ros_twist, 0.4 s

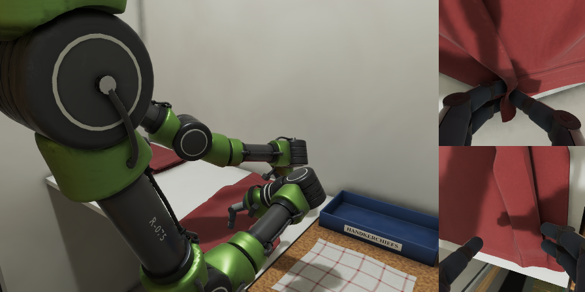R 477 64 59, -14 36 -92, 41 -83 -38, 71, tips 0 -45 146, 12 43 147, -12 43 147. L 785 283 32, 37 28 -89, -9 96 27, 0, tips 0 5 142, 12 -9 145, -12 -10 146. Base. Camera 48 -574 588, 46 82 -34, 87 -49 -1

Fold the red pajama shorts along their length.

right_twist: {linear: {x: 0.033, y: 0.036, z: -0.031}, angular: {x: -0.39, y: -0.18, z: 0.11}}
right_gripper: {position: 0.071}
right_thumb: {thumb_x: 0.000, thumb_y: 0.000, thumb_z: 0.000}
right_index: {index_x: 0.000, index_y: 0.000, index_z: 0.000}
right_middle: {middle_x: 0.000, middle_y: 0.000, middle_z: 0.000}
left_twist: {linear: {x: 0.000, y: 0.001, z: 0.000}, angular: {x: 0.00, y: 0.00, z: 0.00}}
left_gripper: {position: 0.000}
left_thumb: {thumb_x: 0.000, thumb_y: 0.000, thumb_z: 0.000}
left_index: {index_x: 0.000, index_y: 0.000, index_z: 0.000}
left_middle: {middle_x: 0.000, middle_y: 0.000, middle_z: 0.000}
cmd_vel: {linear: {x: 0.000, y: 0.000}, angular: {z: 0.000}}
